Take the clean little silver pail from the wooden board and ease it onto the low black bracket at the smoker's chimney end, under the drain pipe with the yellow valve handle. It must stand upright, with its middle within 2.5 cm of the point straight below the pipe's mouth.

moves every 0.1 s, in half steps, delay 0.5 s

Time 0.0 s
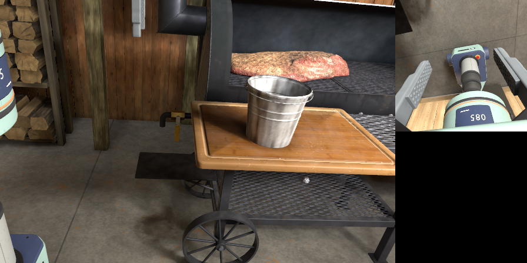C528 R471534423500600500506500400080e408403426

hold
R509500502500498500500
R522500506500496500460
R543502510498492500460
R562504515498488498464
R581508521498482498500
R598514524496476499500
R613518525495470497500
R619524528493464497500
R619528528493462497500
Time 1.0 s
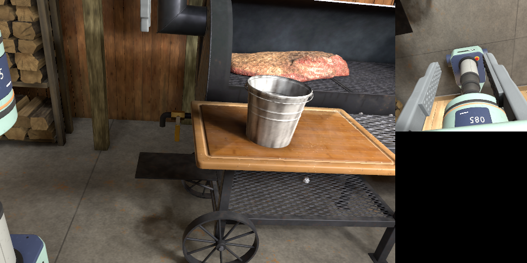C528 R476534424500600499509499400039e410404426

R619530528493460495500
R619534528495460495500
R619536528495460495500
R613540527495464497500
R605542525495468497500
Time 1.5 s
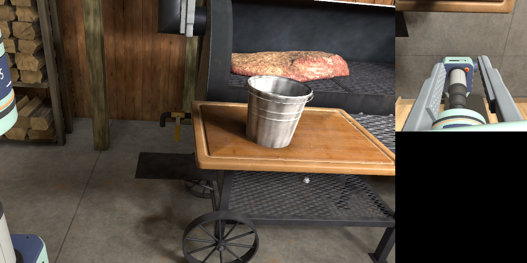C528 R499538430501600496530496405038e424415429

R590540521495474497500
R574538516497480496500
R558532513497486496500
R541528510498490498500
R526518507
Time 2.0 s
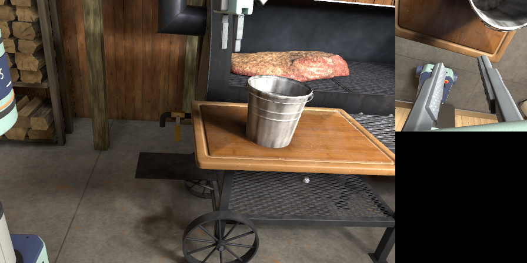C528 R525546436505600493556491418038e441434431

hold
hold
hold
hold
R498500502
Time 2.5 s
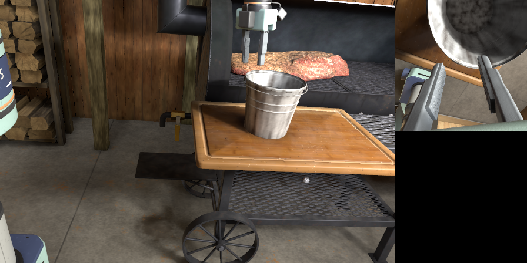C528 R539554439507599491566488426038e450453433

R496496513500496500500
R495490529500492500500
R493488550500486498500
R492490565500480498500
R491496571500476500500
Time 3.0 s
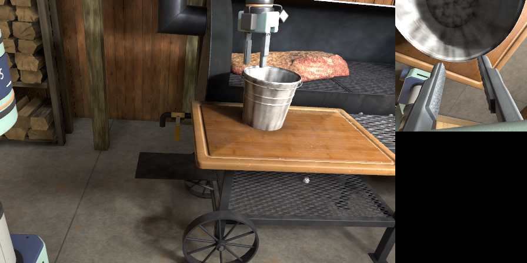C528 R540555440508599491567488426038e451455433

R493500569500476500500
R493506556502482500500
R494510544502488500500
R496508523500494500500
R498504511
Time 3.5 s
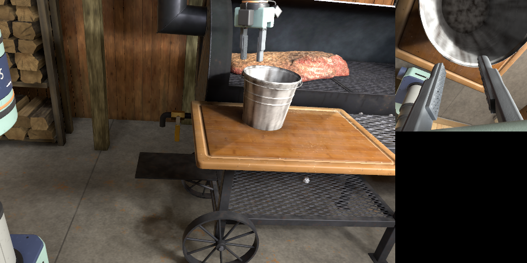C528 R539553449509599492573488433038e450454436

hold
hold
hold
hold
hold
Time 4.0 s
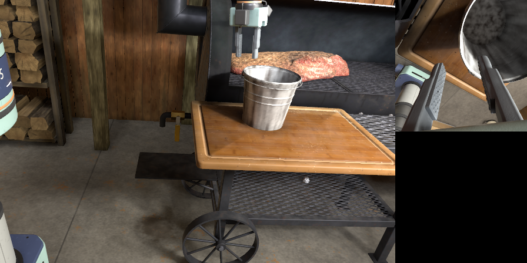C528 R538555459510599493580488442038e449455441

hold
R500498498
hold
hold
R502510500
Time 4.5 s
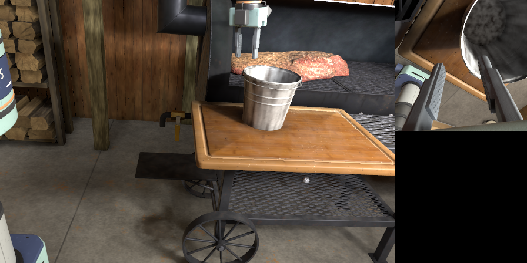C528 R538555459510599493580488442038e449455441

R506524499
R507540497
R509550496
R507558497
R507558497
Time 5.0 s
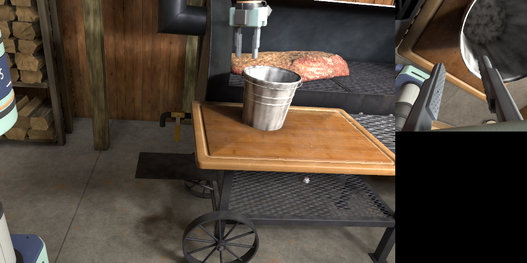C528 R538555459510599493580488442038e449455441

R503554495
R503544495
R502534498
R502526500
R502514500
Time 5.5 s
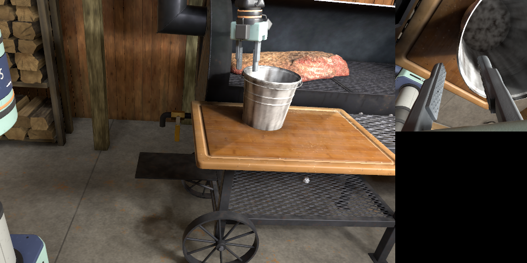C528 R540565458510599493580488442038e452462441

hold
hold
R500500500500500500462
hold
R498498500
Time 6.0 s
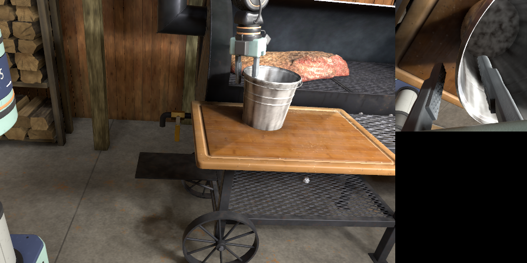C528 R541574458510599493580488442038e454469441

R498498500
hold
hold
R500496500
R500486498
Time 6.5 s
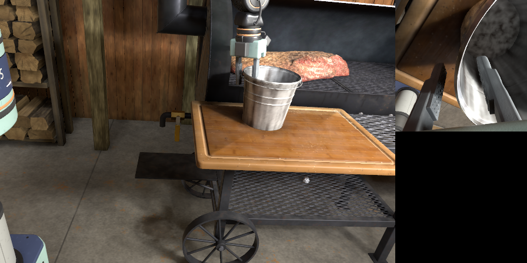C528 R541574458510599493580488442029e454470441

R498476498
R494460499
R488452500
R484450499
R481458498
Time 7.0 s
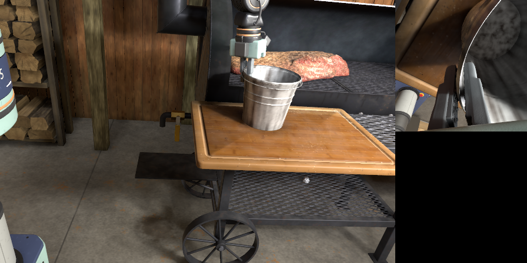C528 R541574458509599493580488442007e454470441

R485474499
hold
hold
hold
R485496499500498500500
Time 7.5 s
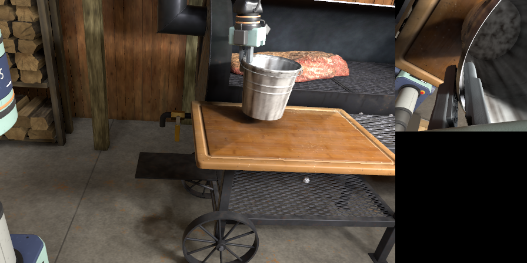C528 R538566457510599493580488442007e452463441

R471496497500496500500
R450494495500494498500
R434494494500492498500
R416494496500490500500
R401494495500486500500
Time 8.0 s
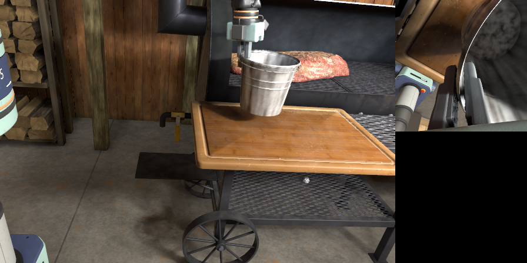C528 R537564457509599493580488442007e451459441

R391494497500484500500
R386494500500482500500
R391496503498482500500
R401498503498482500500
R415498504498484500500
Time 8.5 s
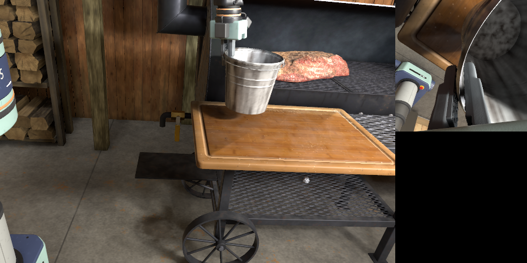C528 R524563457510599494584488447007e446447440

R429498503500486502500
R446500504500488502500
R460500506500492500500
R476500503
R488498502500498500500
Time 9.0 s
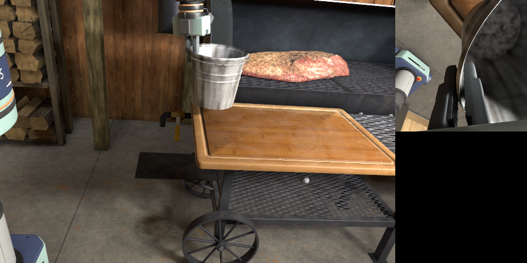C528 R500563457511599495590488459007e437431440

hold
hold
R500498500500500498500
hold
hold
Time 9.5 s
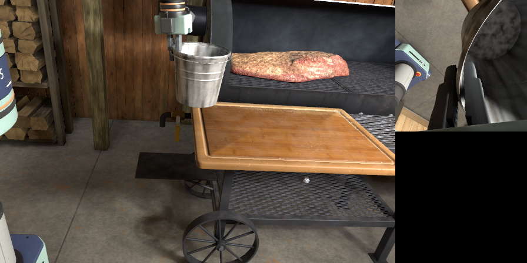C528 R490563458511599496593488465007e432426440

R487498505500498500500
R469500510500496500500
R444504517500492498500
R425510523500488498500
R406518532500484500500
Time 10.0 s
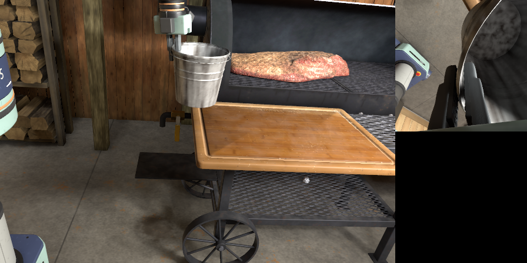C528 R490563458511599496593488465007e432426440

R398526540500478500500
R396542551500474500500
R401556558500470500500
R414574561500468500500
R430588560500464500500
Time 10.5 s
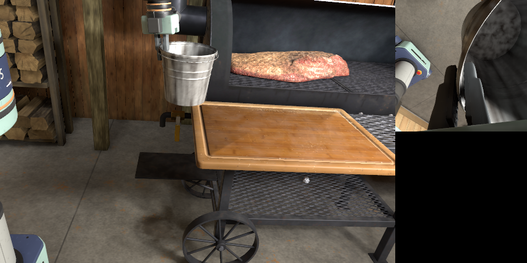C528 R480564461512599497595488471007e429423443

R446602557500462500500
R458610557500462500500
R469614553500462500500
R473616552500462500500
R477618549500462498500
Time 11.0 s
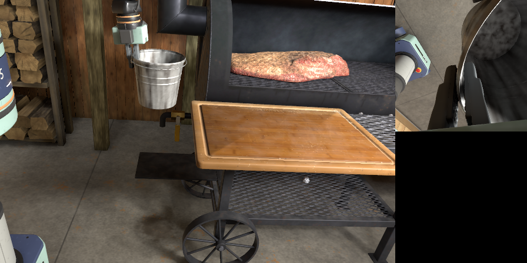C528 R459576473511599500599489492007e425425457

R479618549502464498500
R475618550502464498500
R471616550502466500500
R465614550500470500500
R463612552500474498500
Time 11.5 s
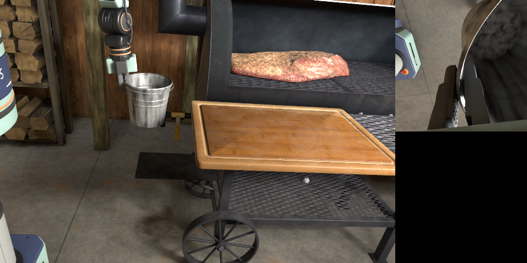C528 R450602485510599503597489521007e428446477

R460610555502478498500
R462608558502482498500
R469600559502488500500
R479592559
R486580554
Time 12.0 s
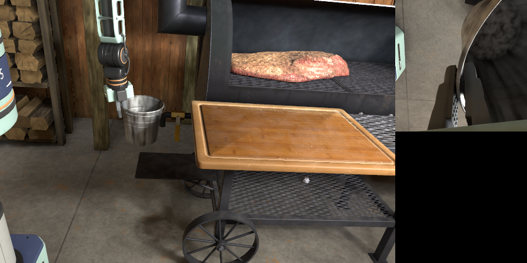C528 R444628496509599506588490546007e427472491

R491568547
R495552536
R499536525
R499520516
hold
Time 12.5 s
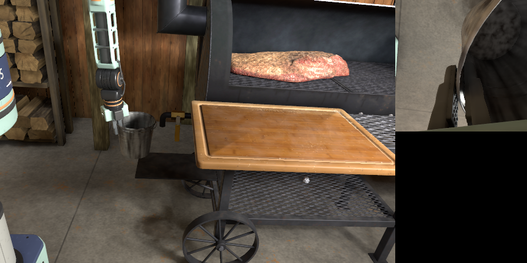C528 R437652509508599507583489555007e420496500

hold
hold
hold
R502502500
R502516500e496516503
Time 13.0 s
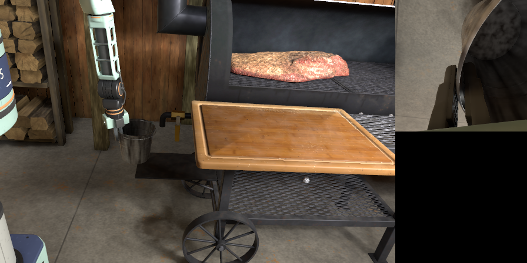C528 R436662516508599507583489555007e418509499

R500534500e496534503
R500546498e496548503
R500546500e496546503
R500534500502500498500e497536505
R500518500e497520505
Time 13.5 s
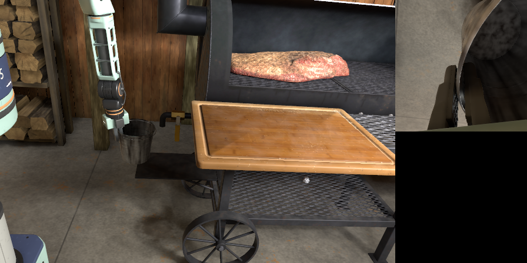C528 R436662516508599507583489555007e418509499

Re498504502
hold
hold
hold
hold
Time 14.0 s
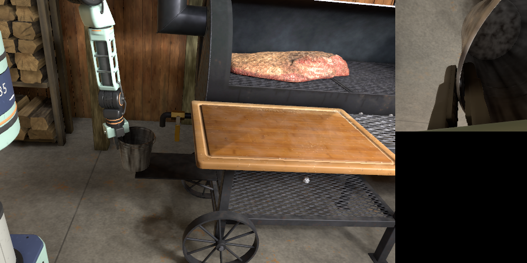C528 R436672516509599507583489555007e418518499

R512500508
R524504518
R541510531500500500500
R548516540
R551520543
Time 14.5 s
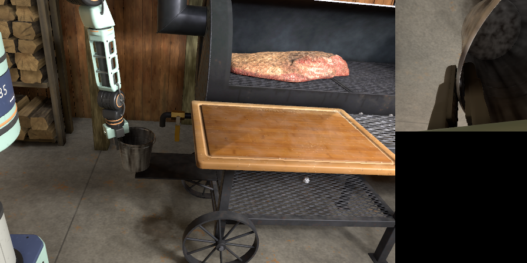C528 R436672516509599508583488555007e418519500

R550524539
R546524536
R541524533
R538518527
R533512524
